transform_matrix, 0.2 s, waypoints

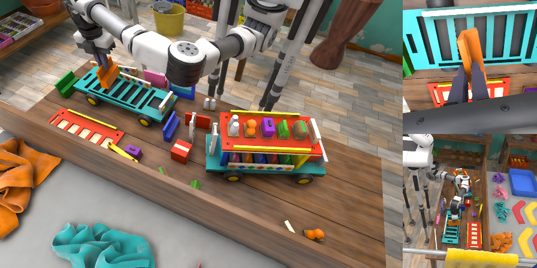R 476 -490 181, 1 1 -100, -9 100 1, 7. Base. Camera 994 21 721, -55 -13 -82, -32 94 6
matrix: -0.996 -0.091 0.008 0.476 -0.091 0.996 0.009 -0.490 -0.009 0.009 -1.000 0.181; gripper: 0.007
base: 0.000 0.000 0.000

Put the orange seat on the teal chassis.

matrix: -0.998 0.069 0.014 0.465 0.069 0.998 -0.005 -0.513 -0.015 -0.004 -1.000 0.153; gripper: 0.000
